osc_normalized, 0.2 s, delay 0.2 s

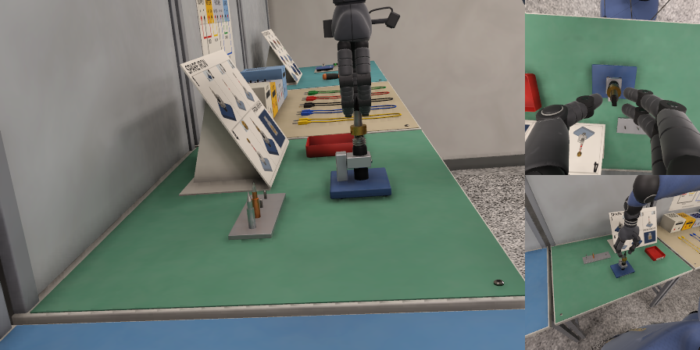R 537 -21 166, 1 0 -100, -18 98 -1, 33, tips 0 -28 176, 15 27 178, -15 27 178. Base. Camera 353 1046 337, 33 -91 -26, -95 -31 -11

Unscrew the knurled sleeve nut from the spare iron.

[-0.001, 0.000, -0.086, 0.000, 0.000, 0.000, 0.56, 0.000, 0.000, 0.000, 0.000, 0.000, 0.000, 0.000, 0.000, 0.000, 0.000, 0.000, 0.000]
